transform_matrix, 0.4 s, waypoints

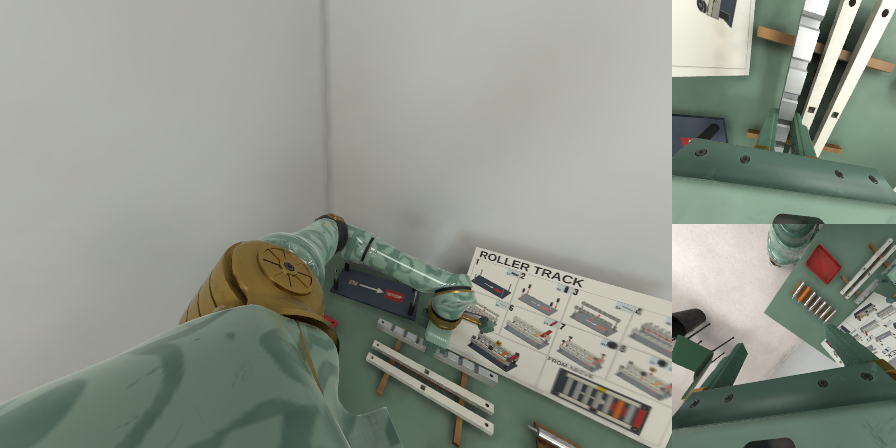R 380 -161 1355, 0 0 -100, 0 100 0, 110. L 414 317 867, 1 0 -100, -77 -64 0, 18. Base. Head 72 32. Camera 80 85 1442, 27 81 -53, 95 -31 0
right matrix: -1.000 0.001 0.000 0.380 0.001 1.000 0.001 -0.161 0.000 0.001 -1.000 1.355; gripper: 0.110
left matrix: 0.644 -0.765 0.007 0.414 -0.765 -0.644 -0.002 0.317 0.005 -0.004 -1.000 0.867; gripper: 0.018
base: 0.000 0.000 0.000
head: 1.252 0.553

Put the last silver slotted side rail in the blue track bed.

right matrix: -1.000 0.001 0.001 0.379 0.001 1.000 0.001 -0.161 -0.001 0.001 -1.000 1.356
left matrix: 0.703 -0.711 0.004 0.381 -0.711 -0.703 -0.004 0.449 0.005 0.000 -1.000 0.936; gripper: 0.000
head: 1.251 0.553
